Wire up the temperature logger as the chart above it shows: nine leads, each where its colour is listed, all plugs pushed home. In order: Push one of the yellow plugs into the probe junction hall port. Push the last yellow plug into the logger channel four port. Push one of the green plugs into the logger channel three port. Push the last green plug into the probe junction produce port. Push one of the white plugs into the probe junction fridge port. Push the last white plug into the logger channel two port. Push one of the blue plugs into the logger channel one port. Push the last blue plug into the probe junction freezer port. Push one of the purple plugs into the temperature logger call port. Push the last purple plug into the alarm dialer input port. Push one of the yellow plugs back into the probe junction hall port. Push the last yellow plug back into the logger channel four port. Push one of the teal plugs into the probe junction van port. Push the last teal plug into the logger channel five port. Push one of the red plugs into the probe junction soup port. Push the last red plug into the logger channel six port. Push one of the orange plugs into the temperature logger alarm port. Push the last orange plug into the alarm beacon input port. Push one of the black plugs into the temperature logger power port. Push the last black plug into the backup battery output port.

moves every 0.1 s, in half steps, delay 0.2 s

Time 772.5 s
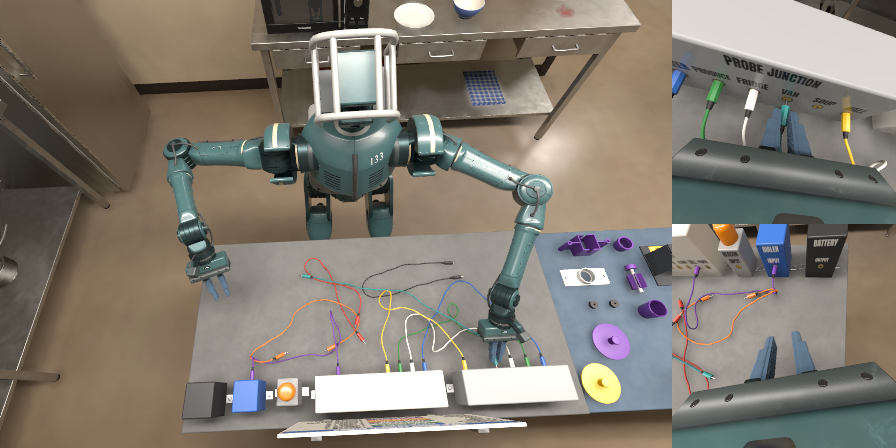C564 R411748314522577440406500465022e374713418 L615779273503573432400500495010e631704375

L502494474
L504494474
L503494482
L502496494
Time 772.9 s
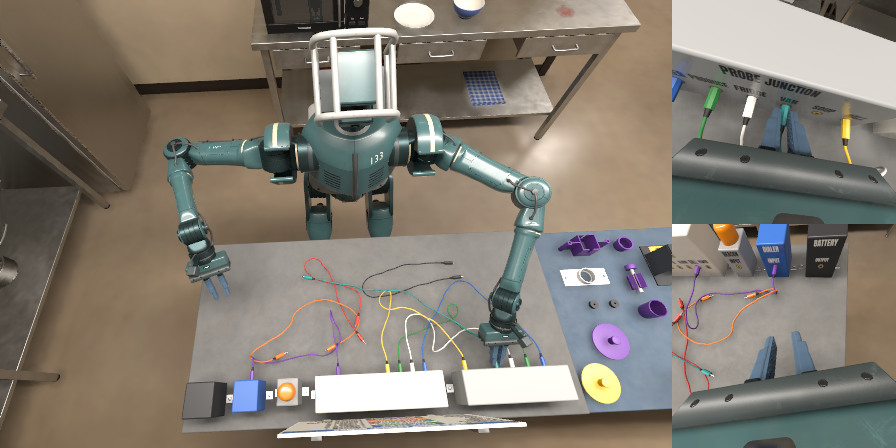C564 R411748314522576440406500465022e374713418 L615779271503574433400500495010e629703372

L500498500
L500500502
hold
hold
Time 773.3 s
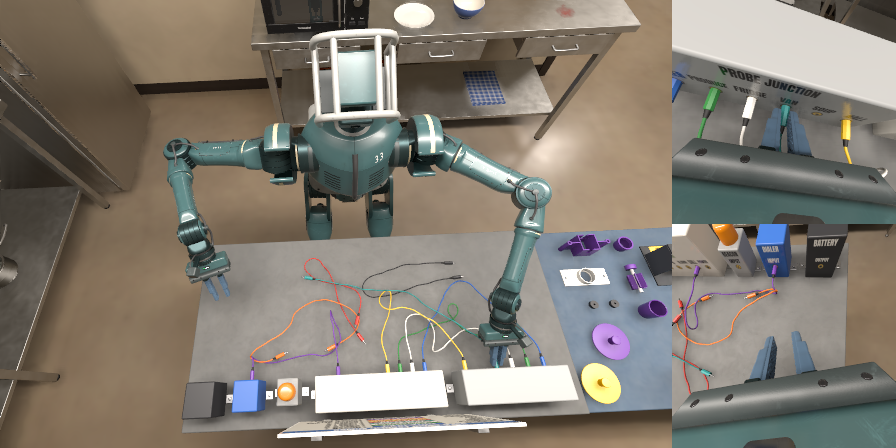C564 R411748314522577440406500465022e374713418 L615779271504573432400500495010e630704373

hold
hold
L500498504
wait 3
L500500506500500500512
hold
L502498504
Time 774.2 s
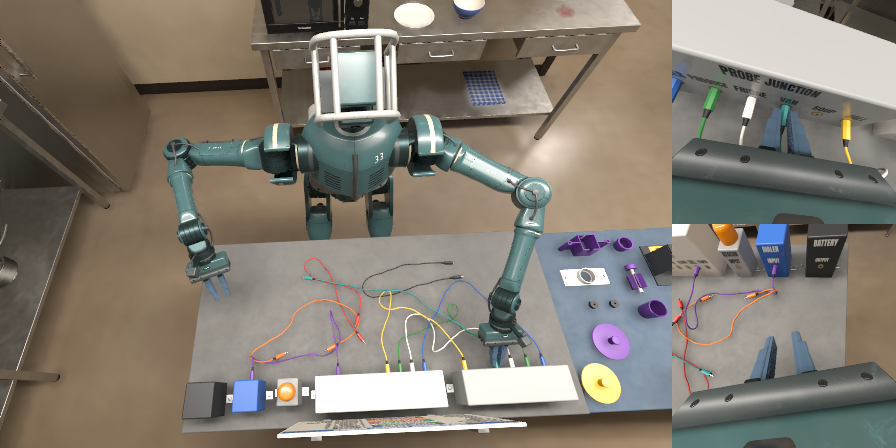C564 R411748314522577440406500465022e374713418 L615780271504573432400500495014e630704373

hold
L494490508500506500500
L483474523500516500500
L460462540500526500500
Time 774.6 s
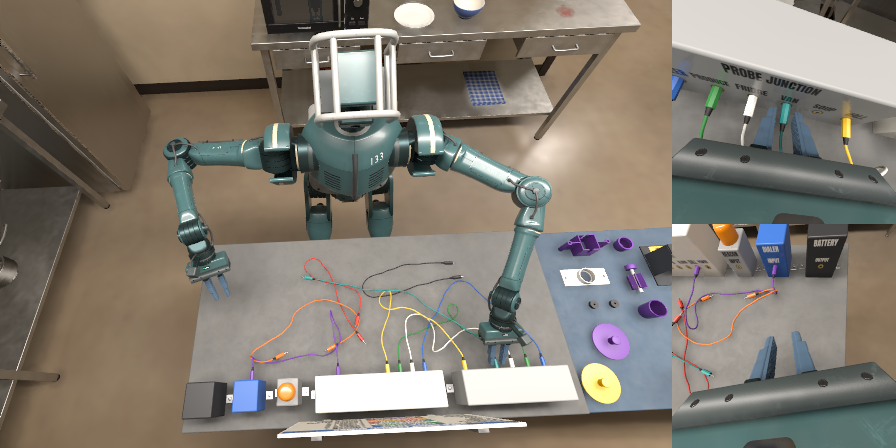C564 R411748314522577440406500465022e374713418 L615779272502573432400500496022e631704374

L431462556500536500500
L406470563500542498500
L394478562502544498500
L390486560502544500500
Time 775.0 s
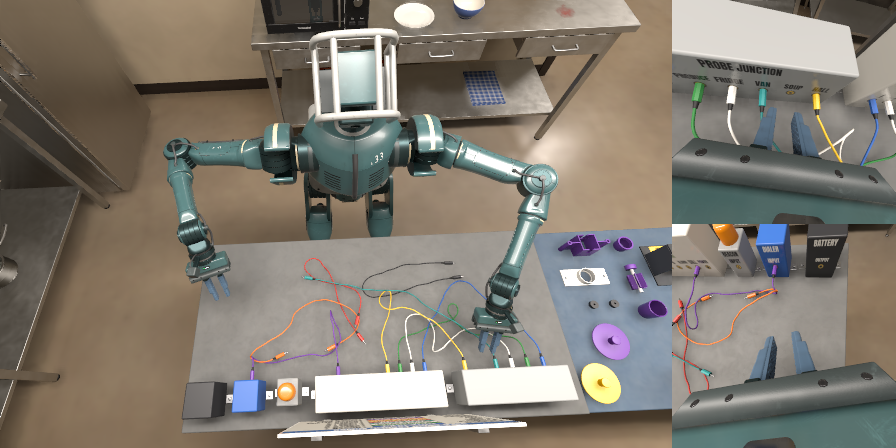C564 R411748314522577440406500465022e374713418 L602771282487573433402500520022e635700383

L386494558502544500500
L386498558500542500500
L385500555500542500500e489492479
L387500556502542500500
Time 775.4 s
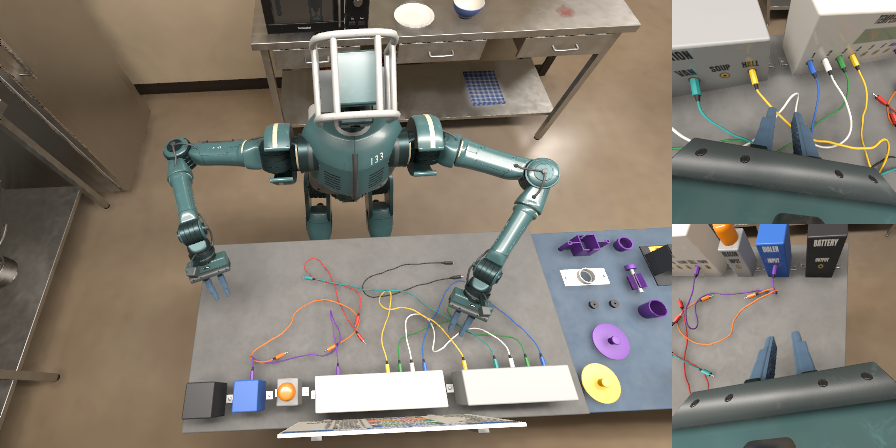C564 R411748314522577440406500465022e374713418 L578770295467574441413500549022e636700384

L385502553502542500500
L385506555502540500500
L387506554500540498500e473494452
L387504554500542498500e463488444
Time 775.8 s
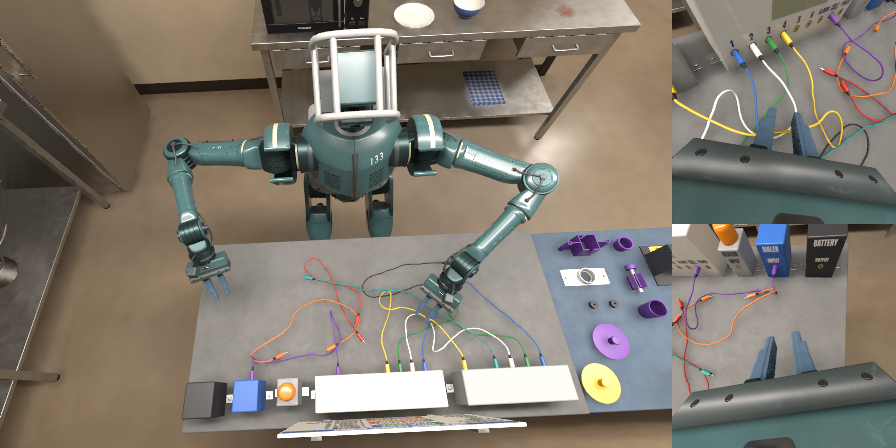C564 R411748314522577440406500465022e374713418 L554770306452575454431500572022e632699377

L385506553500542500500
L387508552502542500500
L387508552502542500500
L387506552500542498500e428500432
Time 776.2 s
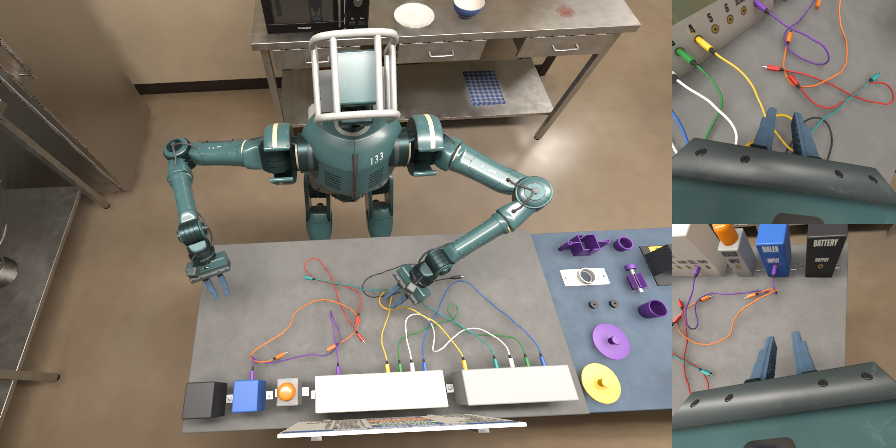C564 R411748314522577440406500465022e374713418 L531771317441575471456500590022e623698365

L387508552500542498500e422500433
L387510552500542500500e415506437
L387512552500542500500
L393512548500542500500
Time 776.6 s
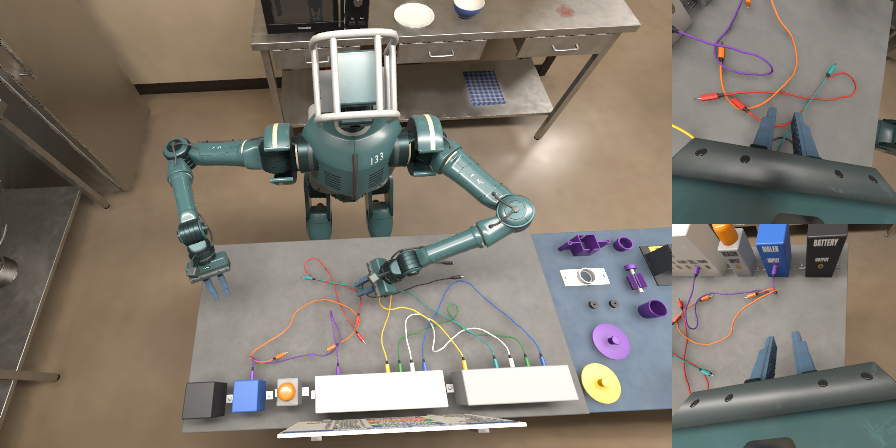C564 R411748314522577440406500465022e374712418 L506773328436576491486500599022e607698351

L401512544500540500500
L420512535500534500500
L440512525498526500500
L465510514498518500500
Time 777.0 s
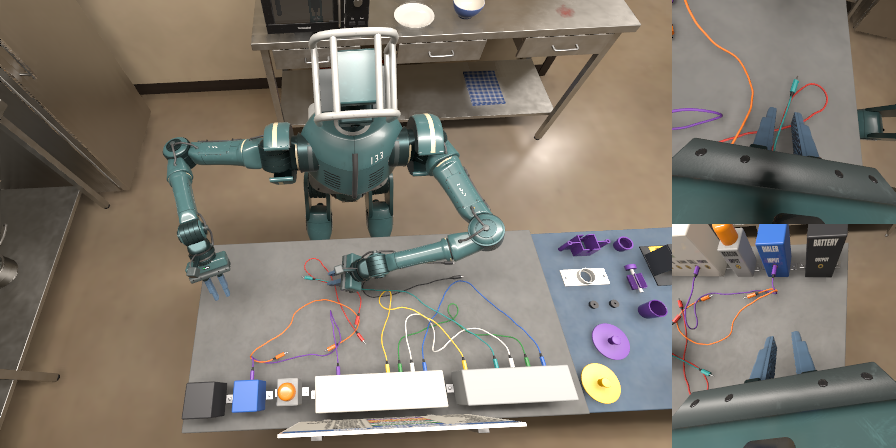C564 R411748314522577440406500465022e374712418 L486776337436576510514499599022e590705342

hold
hold
hold
hold
